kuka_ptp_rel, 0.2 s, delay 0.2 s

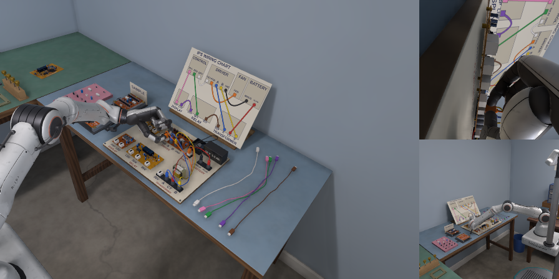R joints -32 70 57 118 -87 -92, 817 152 858, 12 -89 -43, 97 1 23, 0, tips 21 53 153, 26 80 156, 10 64 89, -14 61 79, -31 59 72. Torso joints 502. Base. Camera 133 -521 1719, 62 42 -66, 63 -77 11

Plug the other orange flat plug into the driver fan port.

PTP_REL {A1 -0.01, A2 -0.22, A3 0.13, A4 0.03, A5 -0.01, A6 -0.08}
GRIP(0.6)
SET_thumb({thumb_x -1.3, thumb_y -3.8, thumb_z 2.8})
SET_index({index_x -1.0, index_y 4.1, index_z 3.1})
